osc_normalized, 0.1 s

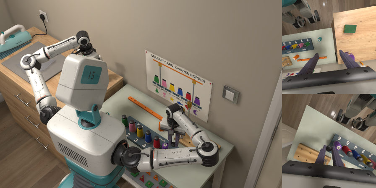R 376 -252 132, 0 -1 -100, -21 98 -1, 24. L 441 310 328, 9 -1 -100, 14 99 0, 90. Base. Camera -547 -761 1554, 57 43 -70, 56 -83 -6

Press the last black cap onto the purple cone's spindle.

[-0.014, 0.079, 0.002, 0.000, 0.000, 0.000, 1.00, 0.000, 0.000, 0.000, 0.000, 0.000, 0.000, -0.41, 0.000, 0.000, 0.000]
